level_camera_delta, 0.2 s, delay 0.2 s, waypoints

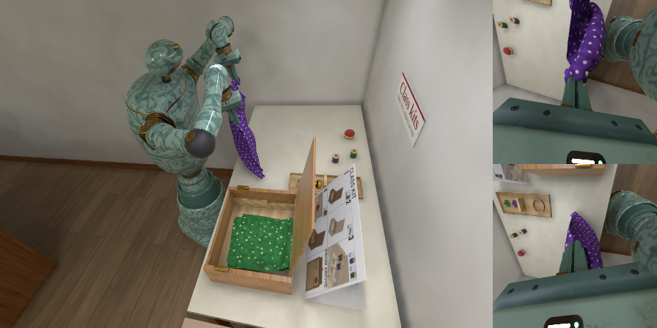R -126 597 855, 21 98 0, -98 21 -7, 2. L -127 523 1088, 19 98 -5, -96 19 21, 3. Base. Camera 959, -10 70 70, 99 14 0

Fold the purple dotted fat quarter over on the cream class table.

R443425465500522493499 L491476521500500499497 B500500500
